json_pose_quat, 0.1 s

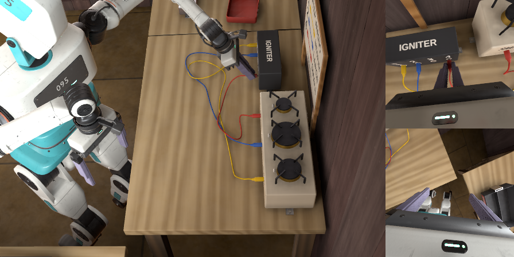R 422 -126 318, 0 0 -100, 0 -100 0, 128. L 474 531 55, 42 27 -87, 53 -85 0, 12. Base. Camera 1108 -529 1430, -40 44 -80, 82 56 -10
{"right": {"position": [0.422, -0.126, 0.318], "rotation": [0.000, -1.000, 0.000, 0.000], "gripper": 0.128}, "left": {"position": [0.474, 0.531, 0.055], "rotation": [0.072, -0.928, -0.269, -0.247], "gripper": 0.012}, "base": [0.000, 0.000, 0.000]}

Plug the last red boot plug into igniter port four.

{"right": {"position": [0.422, -0.126, 0.317]}, "left": {"position": [0.483, 0.538, 0.057], "rotation": [0.077, -0.925, -0.267, -0.259], "gripper": 0.000}}
